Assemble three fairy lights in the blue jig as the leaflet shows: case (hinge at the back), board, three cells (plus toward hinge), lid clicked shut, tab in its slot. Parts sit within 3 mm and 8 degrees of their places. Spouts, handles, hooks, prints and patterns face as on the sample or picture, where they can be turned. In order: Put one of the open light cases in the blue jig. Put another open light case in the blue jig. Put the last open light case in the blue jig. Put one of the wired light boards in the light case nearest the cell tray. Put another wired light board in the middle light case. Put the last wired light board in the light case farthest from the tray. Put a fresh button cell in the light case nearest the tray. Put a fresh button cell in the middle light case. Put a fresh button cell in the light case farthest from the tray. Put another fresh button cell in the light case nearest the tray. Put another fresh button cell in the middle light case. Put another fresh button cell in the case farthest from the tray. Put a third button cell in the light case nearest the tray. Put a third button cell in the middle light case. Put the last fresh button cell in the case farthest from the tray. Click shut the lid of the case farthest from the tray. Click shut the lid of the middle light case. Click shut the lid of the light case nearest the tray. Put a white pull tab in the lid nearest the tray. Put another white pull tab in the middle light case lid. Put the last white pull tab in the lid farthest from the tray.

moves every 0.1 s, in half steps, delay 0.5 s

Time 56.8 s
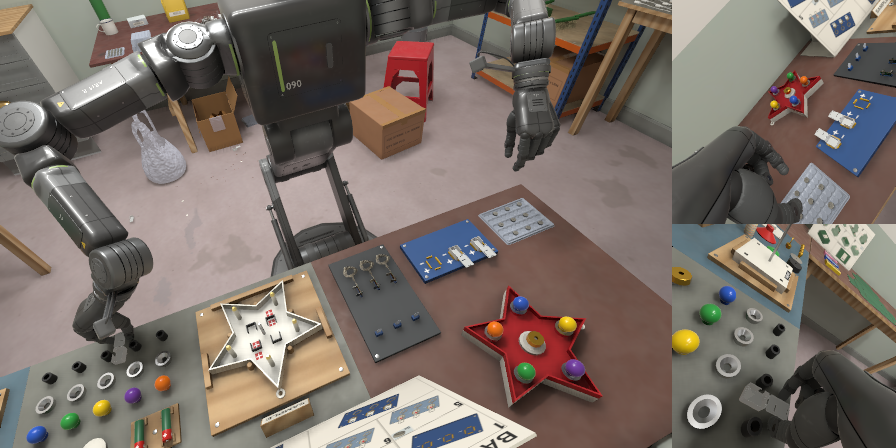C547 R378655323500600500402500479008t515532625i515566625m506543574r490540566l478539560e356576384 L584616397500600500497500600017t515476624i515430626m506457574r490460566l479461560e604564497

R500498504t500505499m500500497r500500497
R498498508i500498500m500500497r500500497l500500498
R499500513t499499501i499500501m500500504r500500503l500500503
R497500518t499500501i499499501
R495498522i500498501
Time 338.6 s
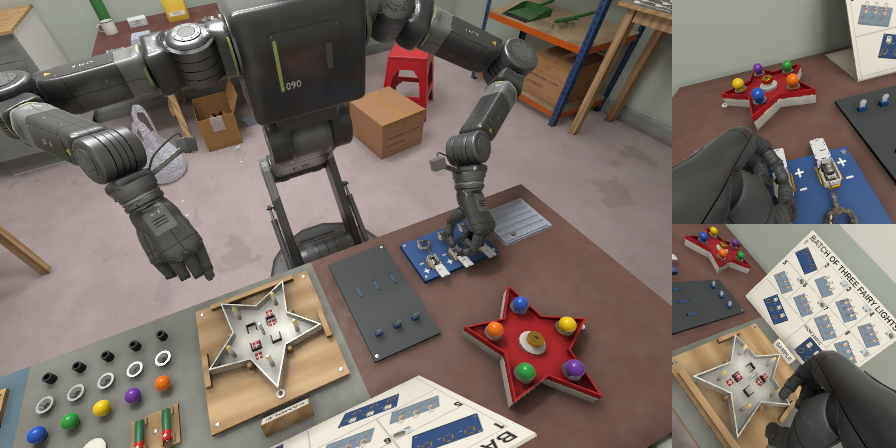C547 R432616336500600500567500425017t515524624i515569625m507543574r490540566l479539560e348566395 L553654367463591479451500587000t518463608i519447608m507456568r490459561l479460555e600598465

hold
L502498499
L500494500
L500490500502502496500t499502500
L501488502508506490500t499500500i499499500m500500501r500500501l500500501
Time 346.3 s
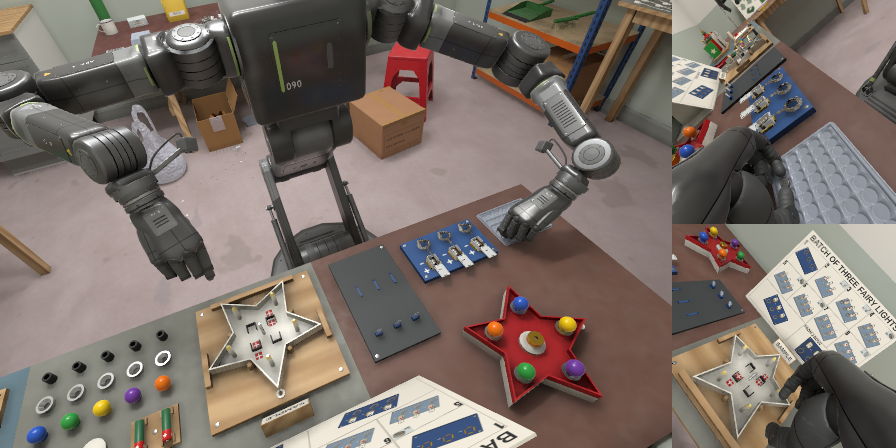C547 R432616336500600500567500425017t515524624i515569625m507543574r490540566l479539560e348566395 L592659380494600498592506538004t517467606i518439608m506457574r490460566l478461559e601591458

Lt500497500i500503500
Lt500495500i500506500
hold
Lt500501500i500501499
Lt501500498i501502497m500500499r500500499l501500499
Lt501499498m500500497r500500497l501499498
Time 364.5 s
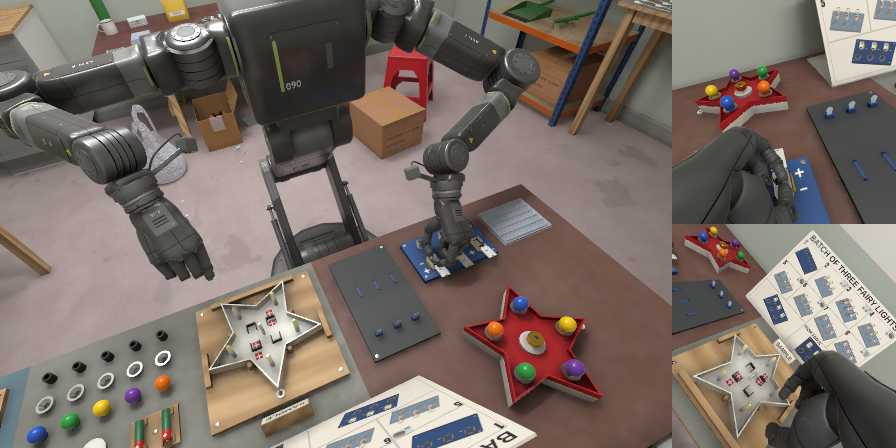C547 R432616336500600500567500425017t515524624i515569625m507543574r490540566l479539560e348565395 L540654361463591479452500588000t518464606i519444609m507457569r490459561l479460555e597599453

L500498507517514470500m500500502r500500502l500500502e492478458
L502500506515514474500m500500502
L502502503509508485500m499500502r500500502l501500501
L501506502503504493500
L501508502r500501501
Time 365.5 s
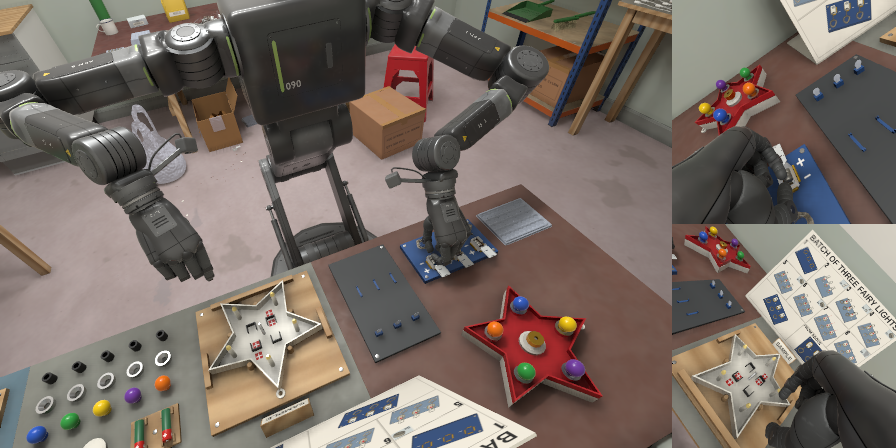C547 R431616336500600500567500425017t515524624i515569625m507543574r490540566l479539560e348565395 L540653363487599499464496593000t518463606i519443608m506457574r490459565l479461559e595593442

L506486501495496510500
L509482499490490518500
L514484500487486525500
L514488500482486528500
L513490501484486527500
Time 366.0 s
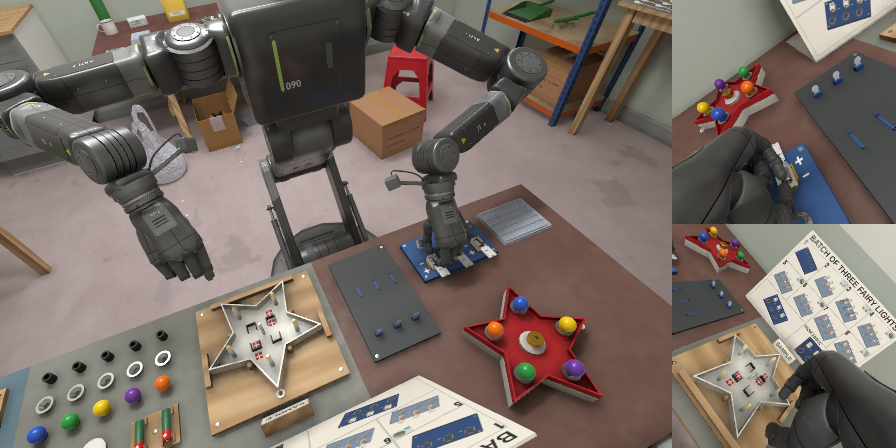C547 R432616336500600500567500425017t515524624i515569625m507543574r490540566l479539560e348565395 L540654364488599499465497594000t517463606i519443608m506457574r490460566l479461560e595594442

L510490501486488523500
L506494498491492513500
hold
hold
hold
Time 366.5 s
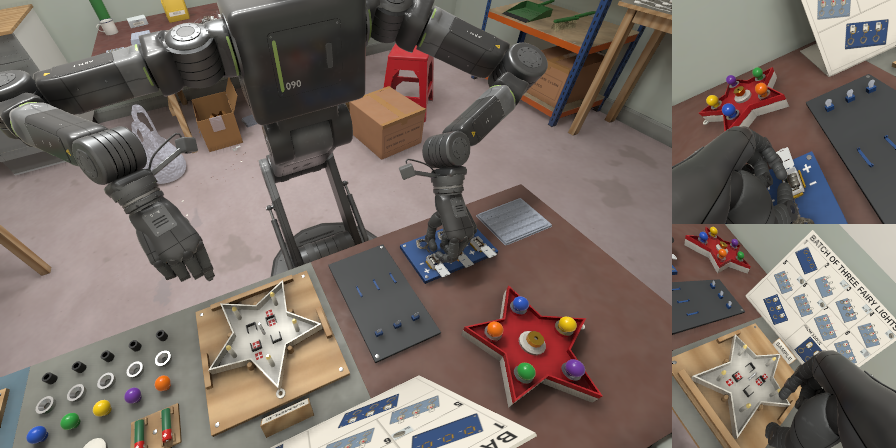C547 R432616336500600500567500425017t515524624i515569625m507543574r490540566l479539560e348565395 L542651363472595488457499590000t517463606i519443608m506457574r490460566l479461560e598594450

Ri500501500
Rt515506500i499511501m499500505r500500501
Rt539524493i500533497m498510532r500498514l500499506
Rt550544477i507560483m496553551r496524546l496508530
Rt537558462i510559474m496597531r493575548l487543544
Rt504560455i509539476m500599497r492605514l480575525
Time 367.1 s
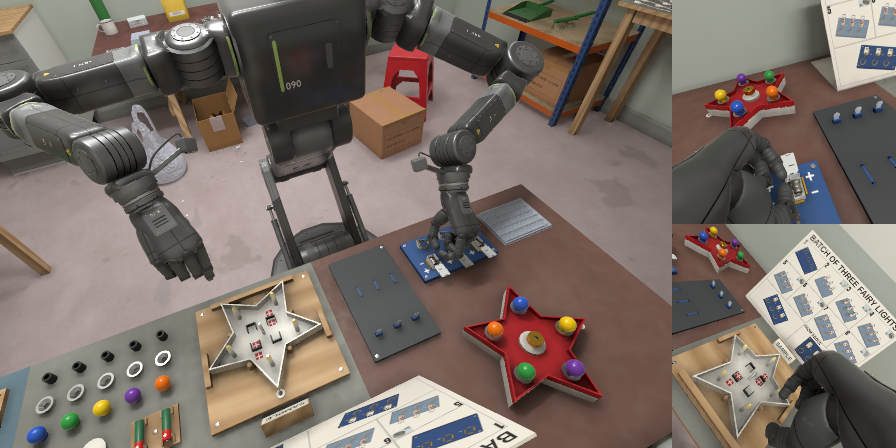C547 R432616336500600500567500425017t515524624i515569625m507543574r490540566l479539560e348565395 L543650362463591480452500588000t517463606i519443608m506457574r490460566l479461560e599595455

Rt493539468i506517486l484574497
Rt488518486i503504496m502512492r500530486l493540487
Rt493503500i502496504r501502498l499514489
Rt494494510i502487511m500449521r501476514l500496503
Rt489486515i503481515m501406496r504425510l508458514
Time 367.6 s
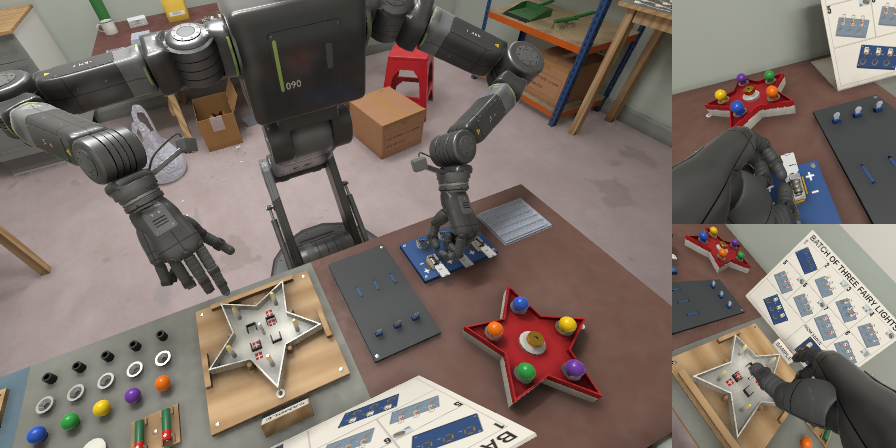C547 R432616336500600500567500425034t571573598i522632608m502613626r485583621l470559600e348565395 L543650362463591480452500588000t517463606i519443608m506457574r490460566l479461560e599595455

Rt481481516i502478515m501405457r507402472l516423494
Rt479483510m500441442r506426442l517429464
Rr503471445l516462454
Rt494495501i500493503m500498486l507494471
Rt498498500m500500493l500500488
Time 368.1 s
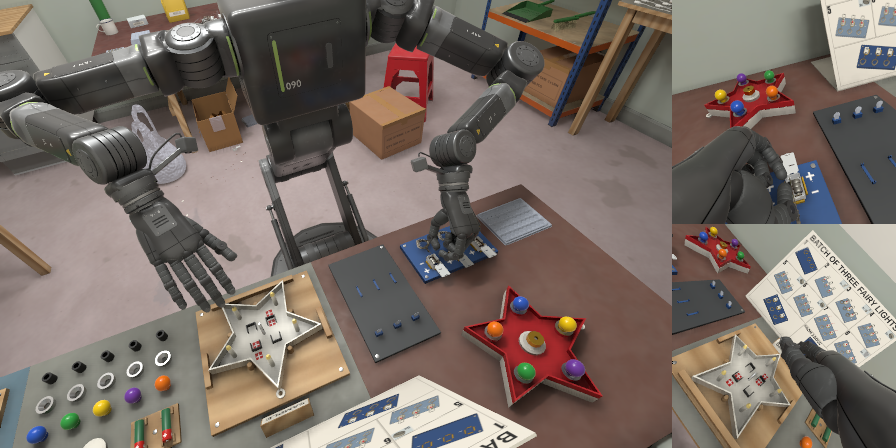C547 R432616336500600500567500425013t556599581i527633607m504620624r483626612l460615592e349565395 L543650362463591480452500588000t517463606i519443608m506457574r490460566l479461560e599595455

R503498501t500498500m500501495r500500498 Lt500498500i500503500
R512502504499498498500r500501499l500500496 L502498499500506500500t500496500i500505500
R527508509496496498500t500499500 L502498496501514497500t500496500i500505500
R549518518495494496500 L504500491501524494500t500496500i501504499e507478489
R570526525494492494500 L502500489503532493500t501498499i501503498
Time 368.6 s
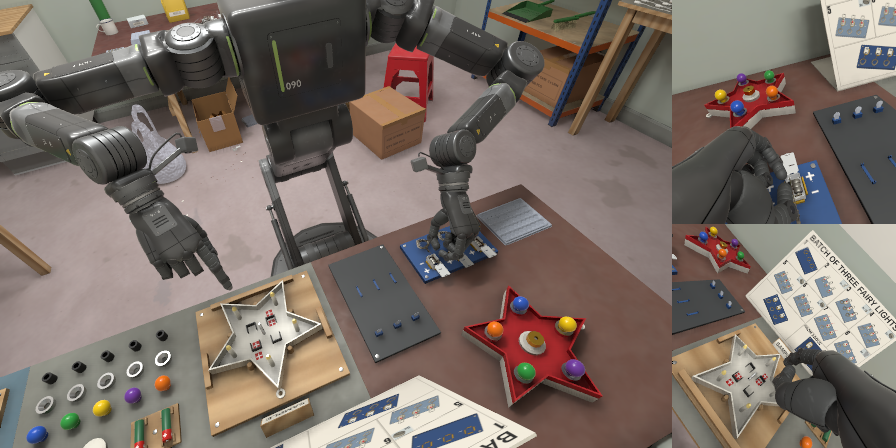C547 R432616336500600500567500425000t533580594i529614620m505539569r490537561l478537560e348565395 L543650362463591480452500588000t517463606i519443608m506457574r490460566l479461560e599595455

R587532530493488493500 L503498486504534491500t501490494i502511493m500499498r500499498l500500498
R597534534490486492500e537520443 L503496486504536491500t501494496i501508496m501500497r500500497l501500497
R602536538491486489500e545528441 L503496486502538492500t500499499i500503499
R601534536491486489500 L503498486499538491500m500500497r500500497l501500497
R601538536491486489500 L501498487499538491500m500500497r500500497
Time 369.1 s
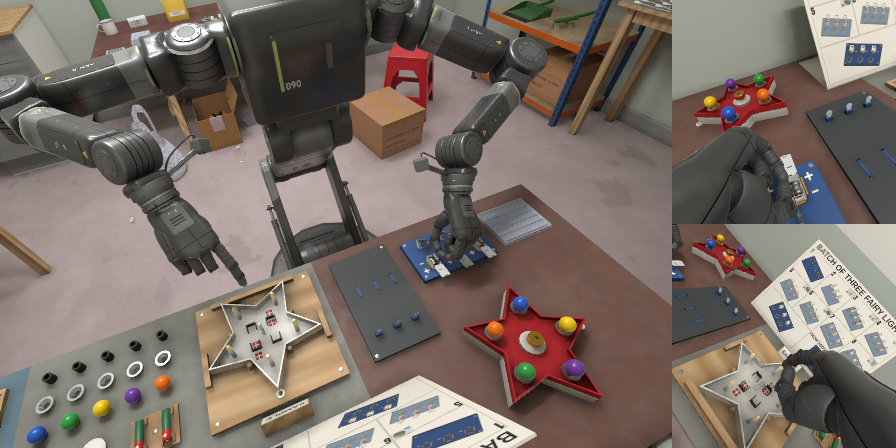C547 R439619339503600498569497428000t533578594i529610621m505540564r490538559l478537554e350567392 L543650361464592486464500593000t517459607i519447609m506457574r490460566l479461560e599593454

R599538537491486489500 L500498488501538490500m500500497l500499498
R598536535491486489500 L501498487498538489500m500500498r499499499
R600536534491486486500 L501498487498538489500l499499500
R601538536491486486500e578562470 L501498490498538489500
R599538537493486488500 L501498490496538490500
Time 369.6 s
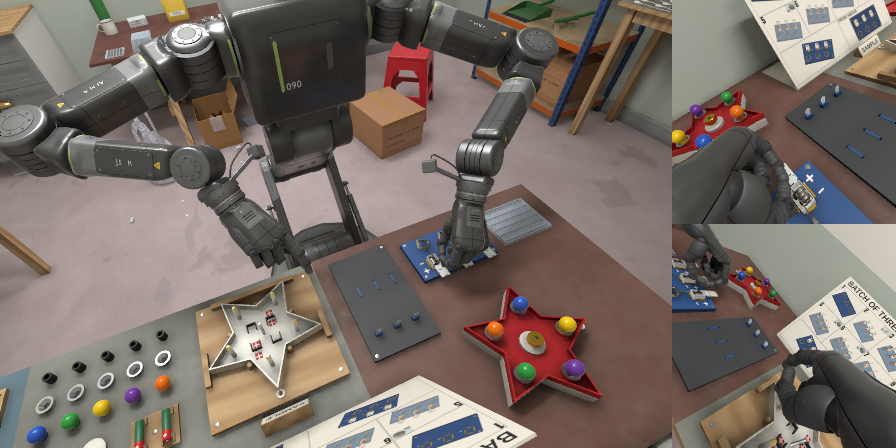C547 R466629347511599491577485438000t533578594i529610621m505540564r490538559l478537554e361574378 L544650358469595499497500600000t517459606i519448608m506457570r491460562l480461556e600586448

R599536537493486488500 L501496490496538490500i500502499
R598536535493486488500 L501498490496538490500l501500500
R594536533493486488500e578558500 L498496489495540492500t500499499
R586536531494488487500e570550506 L498498489493540493500
R565532525496492490500 L499498491493538493500
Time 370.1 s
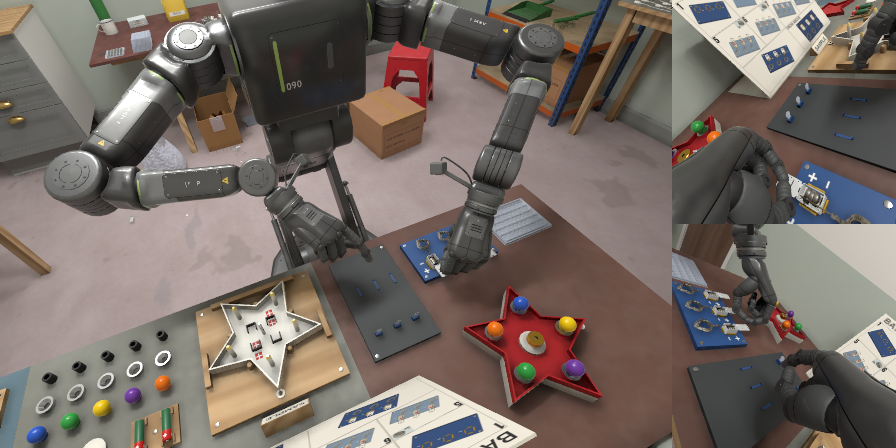C547 R490639355522597486582474448000t533578594i529610621m505540564r490538559l478537554e381591366 L544650355478597507528500596000t517459606i519448608m506456568r490459561l478460555e598582441

R545526519497494492500 L499498491493538493500
R523516509 L501498490493538493500
R508510505499498498500 L501498490493538493500
R500504500 L501498490491538494500
L499498491491536494500e484500475
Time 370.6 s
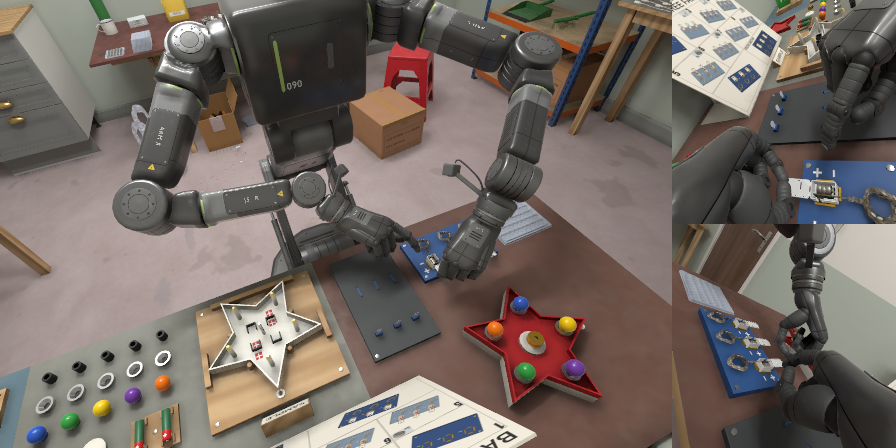C547 R518650365535592484584462462000t533578594i529610621m505540564r490538559l478537554e402606365 L545650351489599508562500578000t517460606i519448608m506457568r490459561l479460555e595583435

L500502493492532495500
L500504493493526497500
L500506496496516498500
L500508500499508498500
hold
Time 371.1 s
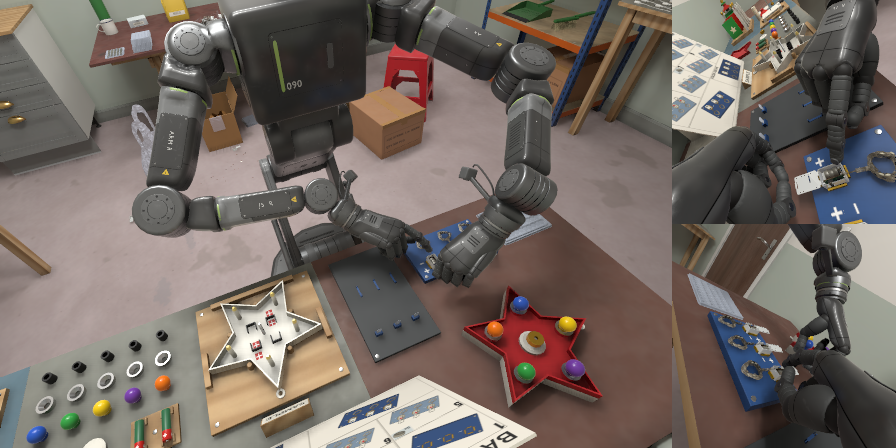C547 R523654366537591484584459464000t533578594i529610621m505540564r490538559l478537554e407611367 L546650348497600504585501552000t517460606i519448608m506457568r490459561l479460555e591586430

hold
hold
hold
hold
R496498500 L496496500
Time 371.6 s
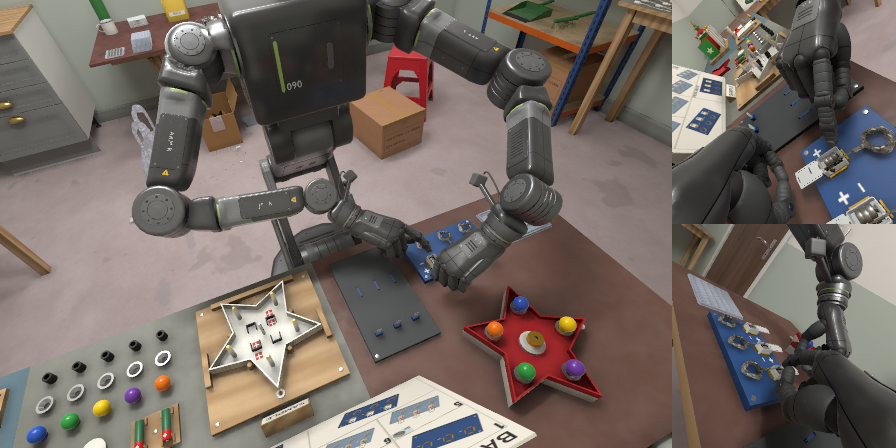C547 R523654366537591484584459464000t533578594i529610621m505540564r490538559l478537554e407612367 L546652347500600500593500537000t517460606i519448608m506457568r490459561l479460555e587587426

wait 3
R502502499 L499504503
R503504498 L501510502
R507510496 L500518500
R510512494 L498520501499498498500
R508514495 L498518504
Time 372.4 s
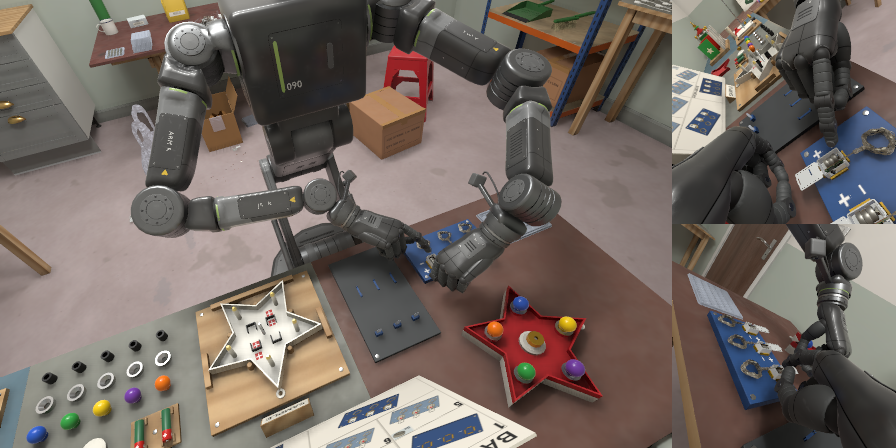C547 R523653366537591484584459464000t533578594i529610621m505540564r490538559l478537554e407611367 L546652347500600500593500537000t517460606i519448608m506457568r490459561l479460555e587587425

R505510497 L497514507
R502508499 L495508510
R500502500 L494500513
L496490512
L495486510
